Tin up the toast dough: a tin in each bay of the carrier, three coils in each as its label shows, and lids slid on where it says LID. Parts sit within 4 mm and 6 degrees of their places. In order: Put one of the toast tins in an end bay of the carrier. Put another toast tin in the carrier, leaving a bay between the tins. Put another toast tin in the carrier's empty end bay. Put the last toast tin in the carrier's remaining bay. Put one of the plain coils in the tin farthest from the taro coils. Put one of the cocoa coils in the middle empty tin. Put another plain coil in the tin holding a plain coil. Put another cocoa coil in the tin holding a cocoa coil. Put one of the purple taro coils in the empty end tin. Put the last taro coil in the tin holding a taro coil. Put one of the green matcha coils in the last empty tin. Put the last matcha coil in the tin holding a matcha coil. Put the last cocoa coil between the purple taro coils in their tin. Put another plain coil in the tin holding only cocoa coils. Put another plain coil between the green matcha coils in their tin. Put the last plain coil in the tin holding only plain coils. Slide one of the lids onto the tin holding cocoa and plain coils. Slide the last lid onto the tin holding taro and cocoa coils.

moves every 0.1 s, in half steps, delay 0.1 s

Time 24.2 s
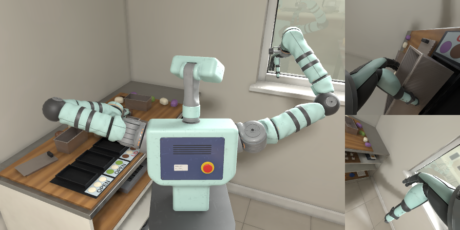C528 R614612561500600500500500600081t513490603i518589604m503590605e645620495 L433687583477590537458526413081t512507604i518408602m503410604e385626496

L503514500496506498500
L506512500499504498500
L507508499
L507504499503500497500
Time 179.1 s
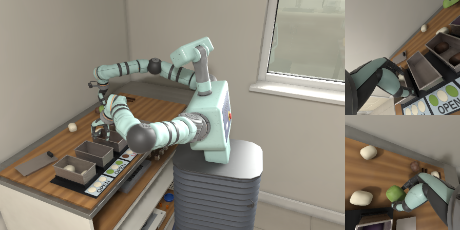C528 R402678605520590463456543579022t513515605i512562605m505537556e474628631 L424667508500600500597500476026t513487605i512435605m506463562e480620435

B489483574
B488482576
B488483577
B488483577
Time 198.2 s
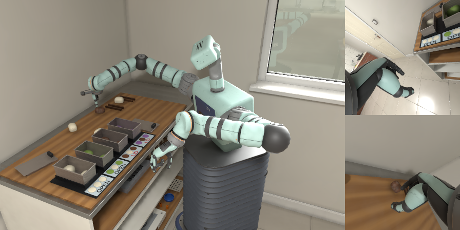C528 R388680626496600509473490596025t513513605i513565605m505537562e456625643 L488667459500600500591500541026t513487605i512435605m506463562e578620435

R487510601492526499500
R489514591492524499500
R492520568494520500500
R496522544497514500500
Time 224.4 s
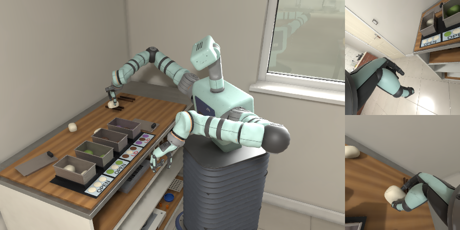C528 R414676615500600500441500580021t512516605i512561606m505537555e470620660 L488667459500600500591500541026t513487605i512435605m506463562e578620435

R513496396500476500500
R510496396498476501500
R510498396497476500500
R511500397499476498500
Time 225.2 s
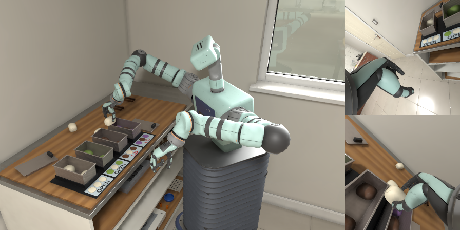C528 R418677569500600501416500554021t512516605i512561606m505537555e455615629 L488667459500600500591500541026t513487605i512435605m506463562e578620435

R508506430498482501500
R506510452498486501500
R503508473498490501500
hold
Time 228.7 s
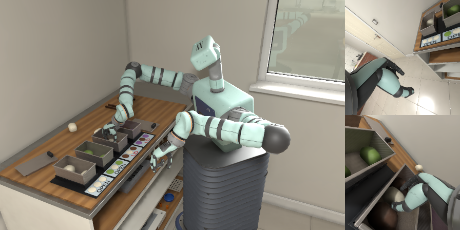C528 R420698554500600500409500542024t512513605i513563606m505537555e448627614 L488667458500600500591500541026t513487605i512435605m506463562e578620435

hold
R503482503t500503500i499499500m500499507
R503466503
R501450502
R501440502
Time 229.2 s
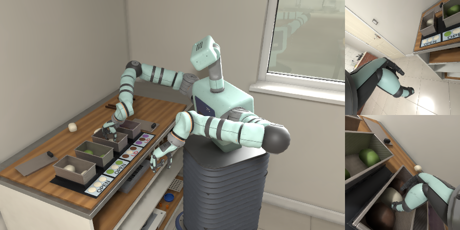C528 R420694554500600499409500542022t512515605i513563606m506536560e449625615 L488667458500600500591500541026t513487605i512435605m506463562e578620435

R497444505500498500500
R489454512500496500500
R471466528500496500500
R451478545502494499500
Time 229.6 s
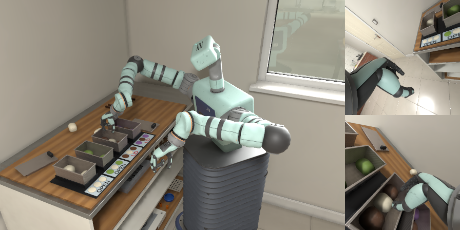C528 R419683555500600499409500541021t512516605i512563606m506536562e451619618 L488667458500600500591500541026t513487605i512435605m506463562e578620435

R436488558500492500500
R427494566500492500500
R429500564501492502500
R436506558500494503500
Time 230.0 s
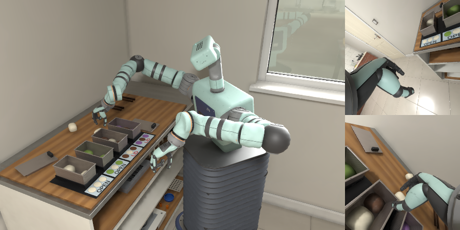C528 R405680567501600500407501536021t512516605i512563606m506536562e452623629 L488667459500600500591500541026t513487605i512435605m506463562e578620435

R453512543500494503500
R470518529
R486510515
hold
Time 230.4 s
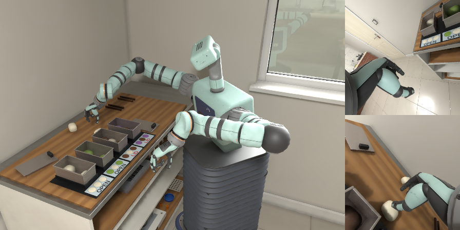C528 R394683576500600500405500532021t512516605i512563606m506536562e452627635 L488667459500600500591500541026t513487605i512435605m506463562e578620435

R503496500500500500500
hold
hold
B504505497
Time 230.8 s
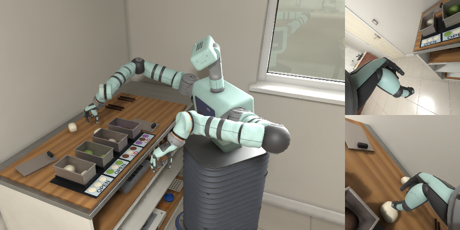C528 R393684577500600500405500532021t512516605i512563606m506536562e452628635 L488667459500600500591500541026t513487605i512435605m506463562e578620435

B511513490
B520522483
R499500490 B527530477
B533536472
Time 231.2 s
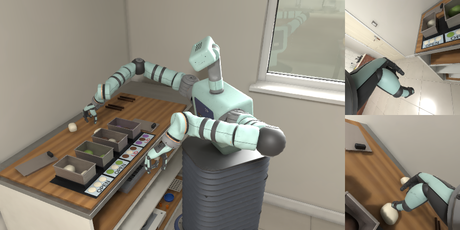C528 R391684575500600500406500535021t512516605i512563606m506536562e452628631 L482666454500600499593501538026t513487605i512435605m506463562e572620428

B538541468
B541545465
B542546464
B542546464
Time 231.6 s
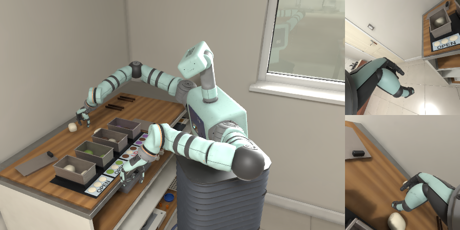C528 R384684568500600500411500545021t512516605i512563606m506536562e450628619 L462667438500600500596500528026t513487605i512435605m506463562e550620406

B541544466
B538540468
B532535472
B526529478
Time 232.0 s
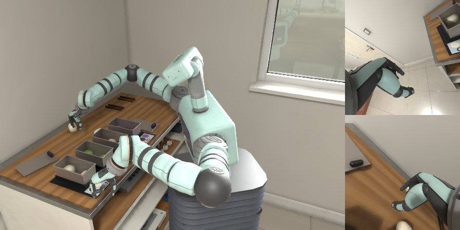C528 R376684562500600501416500554021t512516605i512563606m506536562e448628606 L440668424500600500598500518026t513487605i512435605m506463562e524620383

B519521484
B510511491
hold
hold
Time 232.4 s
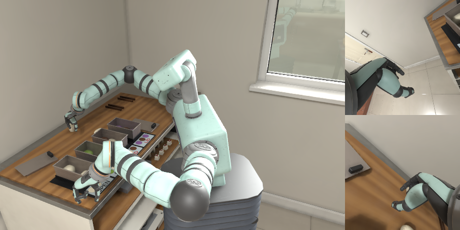C528 R373684560500600501418500557021t512516605i512563606m506536562e446628601 L431668420500600500599500514026t513487605i512435605m506463562e511620373

hold
hold
hold
hold
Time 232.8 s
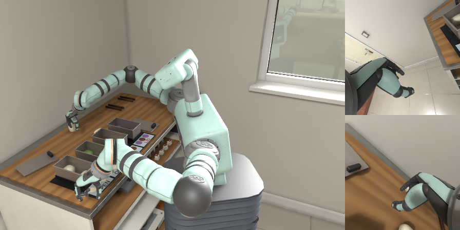C528 R374684561500600500418500557021t512516605i512563606m506536562e446628600 L432667421500600500599500514026t513487605i512435605m506463562e511620373

hold
hold
R517496517t500499500i500501500
R532498531t500494500i500506500
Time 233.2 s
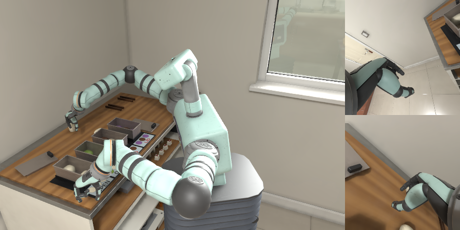C528 R374684561500600500418500557021t512516605i512563606m506536562e446628600 L432667421500600500599500514026t513487605i512435605m506463562e511620373

R545498543t500489500i500511500
R554498553
R562500562
R565500563
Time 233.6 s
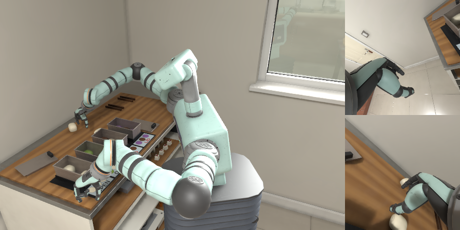C528 R384684571500600500418500557036t512507605i512573606m505536562e454627610 L432667421500600500599500514026t513487605i512435605m506463562e511620373

R560502557
R550504549
R537506537
R524506524
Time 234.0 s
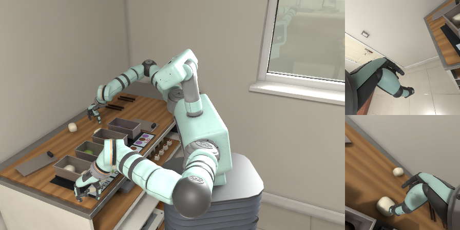C528 R396685583500600500418500557038t512505605i512574606m505536562e468627620 L432667421500600500599500514026t513487605i512435605m506463562e511620373

R513504512
hold
hold
hold
hold
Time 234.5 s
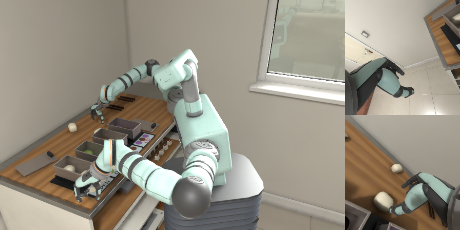C528 R398687586500600500418500557038t512505605i512574606m505536562e472627623 L432667421500600500599500514026t513487605i512435605m506463562e511620373

hold
R502496499
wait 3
R502520499498500501500
R500544497
R500554497
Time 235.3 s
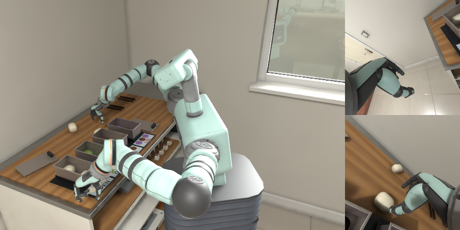C528 R398689585500600500418500557038t512505605i512574606m505536562e471627623 L432667421500600500599500514026t513487605i512435605m506463562e511620373

R502554499
R503544500
R503530500
R503514500
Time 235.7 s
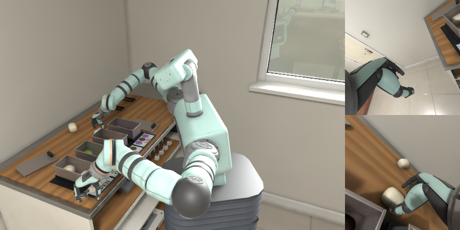C528 R398700585500600500418500557038t512505605i512574606m505536562e468631622 L432667421500600500599500514026t513487605i512435605m506463562e511620373

R503502500
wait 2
Rt500502500
Rt500504500i500497500
Rt500504500
Rt500504500
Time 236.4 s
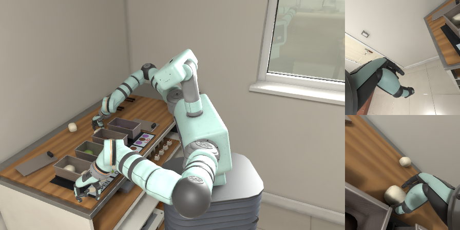C528 R398703585500600500418500557035t512507605i512572606m505536562e467632622 L432667421500600500599500514026t513487605i512435605m506463562e511620373

Rt500503500i500497500
Rt500504500i500497500
Rt500504500i500497500
Rt500504500i500496500
Rt500504500i500495500
Rt500504500i500494500
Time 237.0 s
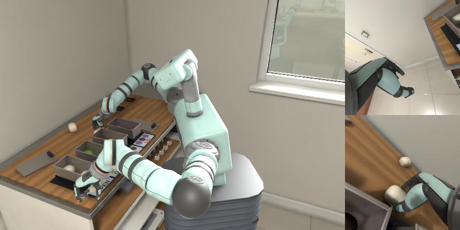C528 R398703585500600500418500557027t512513605i512567606m505536562e467632622 L432667421500600500599500514026t513487605i512435605m506463562e511620373

Rt500499500i500498500
Rt501504499i501495499m500500499
Rt501505499i501494499m500500497
Rt501507499i501494499
Rt500507499m500500497
Rm500500497
hold
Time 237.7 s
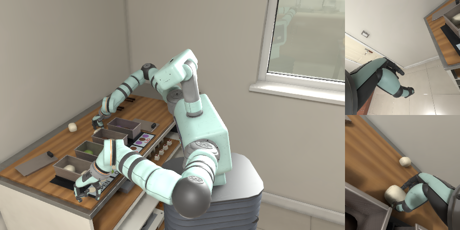C528 R398703585500600500418500557023t513515604i513563605m506536559e467632622 L432667421500600500599500514026t513487605i512435605m506463562e511620373

Ri500494499m500500498
R502490499
R502484499
R503474500
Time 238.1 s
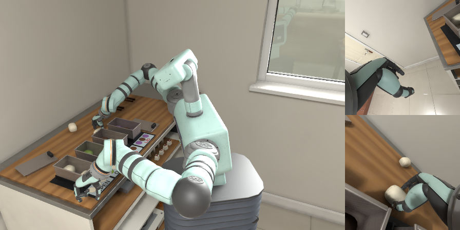C528 R398702585500600499418500557022t513516604i512563605m506536556e467632622 L432667421500600500599500514026t513487605i512435605m506463562e511620373

R503462500
R503448500
R503436497500498500500
R504426480500496500500
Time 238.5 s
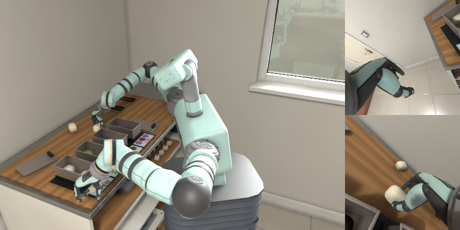C528 R398693585500600499418500557021t513516604i512562605m506536556e470629622 L432667421500600500599500514026t513487605i512435605m506463562e511620373

R507424462500494500500e494472487
R509438437501494502500e476476478 L502498499
R514454416500492500500e460484469
R515472407502492499500e449486460
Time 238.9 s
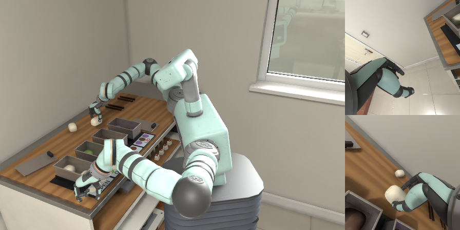C528 R400679574499600500415499553021t513516604i512562605m506536556e469624620 L432667421500600500599500514026t513487605i512435605m506463562e511620373

R514482403500492500500e445484452
R515490402500492500500
R518496402500492500500
R518500402500492500500
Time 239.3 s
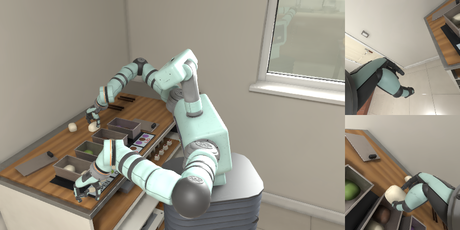C528 R402676553500600501412499548021t513516604i512562605m506536556e457621610 L432667421500600500599500514026t513487605i512435605m506463562e511620373

R517500403499492498500
R515502410499494498500
R513506420498494501500
R510510441498494501500
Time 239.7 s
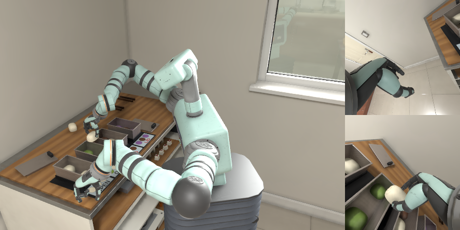C528 R406677532500600501410500543021t513516604i512562605m506536556e446618595 L432667420500600500599500514026t513487605i512435605m506463562e511620373

R507512462
R506508482500498500500
hold
hold
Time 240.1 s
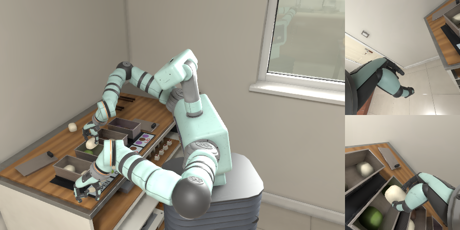C528 R407680524500600501409499541021t513516604i512562605m506536556e442618586 L432667420500600500599500514026t513487605i512435605m506463562e511620373

hold
hold
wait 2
R501498504
hold
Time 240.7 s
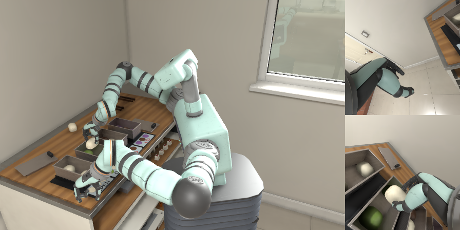C528 R407680524500600501409499541021t513516604i512562605m506536556e442618586 L432667420500600500599500514026t513487605i512435605m506463562e511620373

hold
hold
R503510500497498500500
R504528502
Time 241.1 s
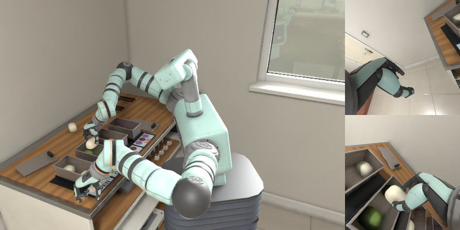C528 R406680525500600501409499541021t513516604i512562605m506536556e442618586 L432667420500600500599500514026t513487605i512435605m506463562e511620373

R504544502
R503552500
R503548500
R504538502
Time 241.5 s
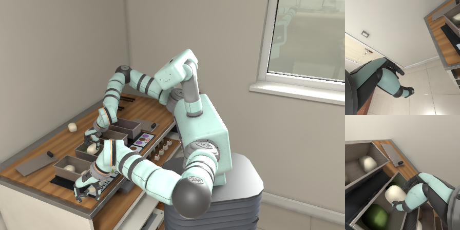C528 R407690525500600500408500540021t513516604i512562605m506536556e440623586 L432667420500600500599500514026t513487605i512435605m506463562e511620373

R503528503
R501520502
R503510500
hold
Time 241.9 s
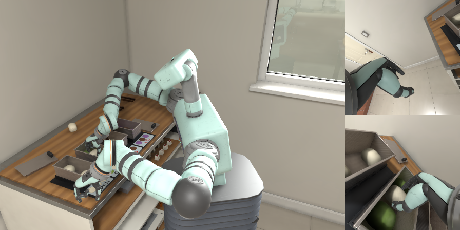C528 R407697525500600500408500540021t513516604i512562605m506536556e438628585 L432667420500600500599500514026t513487605i512435605m506463562e511620373

hold
hold
Rt500503500i501497500
Rt500499500i500499500
Ri500501500
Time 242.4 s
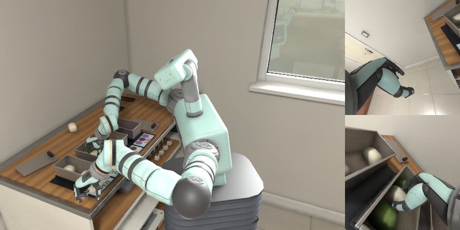C528 R407698524500600500408500540021t513516604i513562605m506536556e438628585 L432667420500600500599500514026t513487605i512435605m506463562e511620373

Rt500499500
hold
Ri500501500m500500502
Rm500500504
R501490502t500503500i500497500m500500505
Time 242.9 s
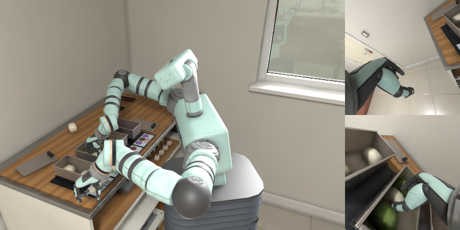C528 R407697524500600499408500540023t513514604i513563605m506536557e438628585 L432667420500600500599500514026t513487605i512435605m506463562e511620373

R501476502t501507499i501493499m500500502
R503460503t500502500i500498500m500500502
R503448503500498500500t500499500i500502500m500500502
R501450504
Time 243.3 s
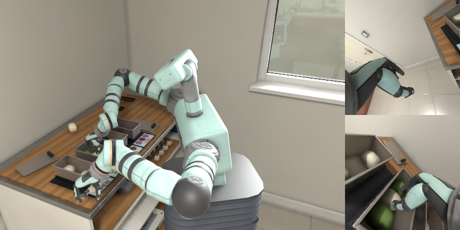C528 R407693525500600499408500540017t513519604i513559605m506536561e439625586 L432667420500600500599500514026t513487605i512435605m506463562e511620373

R498462507500496500500
R487476519500490500500
R476484537500486500500
R465488557500482500500
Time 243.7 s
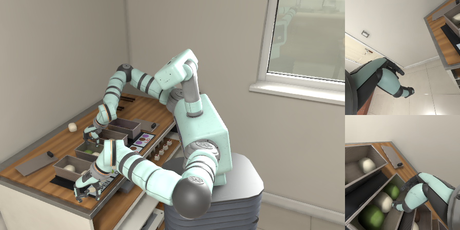C528 R405685526500600500407500536021t513516604i513563605m506536563e442622590 L432667420500600500599500514026t513487605i512435605m506463562e511620373

R455490573500476500500
R449492584500474500500
R444494588501472502500
R444494588501472502500
